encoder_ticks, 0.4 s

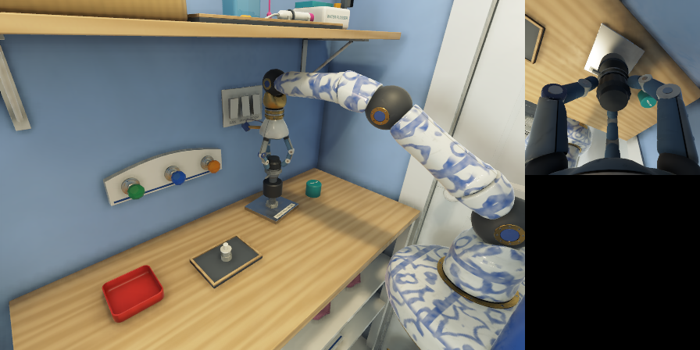R joints -29 48 -19 47 13 88 87, 612 217 183, 0 -1 -100, 32 -95 1, 50, tips 0 -32 146, 29 17 147, -29 16 146. Torso joints 502. Camera -77 687 552, 76 -47 -45, -52 -85 2
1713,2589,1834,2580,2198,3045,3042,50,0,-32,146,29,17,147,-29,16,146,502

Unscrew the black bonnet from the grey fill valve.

1713,2588,1834,2582,2198,3043,3042,28,0,9,121,-19,-11,106,20,-12,106,502
